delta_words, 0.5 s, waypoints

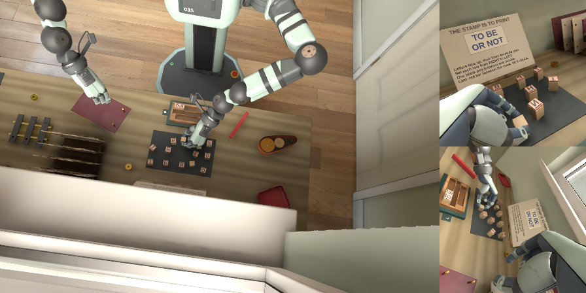R -287 849 407, -1 100 -4, 66 -3 -75, 12, tips 13 22 104, 13 57 105, 5 36 62, -8 34 55. L -44 1003 328, -59 80 5, 13 3 99, 6, tips 13 -25 104, 13 -52 105, 5 -36 61, -9 -34 54. Base. Camera 1026, 8 95 29, 100 -8 0

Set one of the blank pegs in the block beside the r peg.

R right 0 close 1t500500500i500499500m500500500r500500500 L right 1 up 42 away 17 close 6t501489497i502510497m500500494r500500496 B500500500
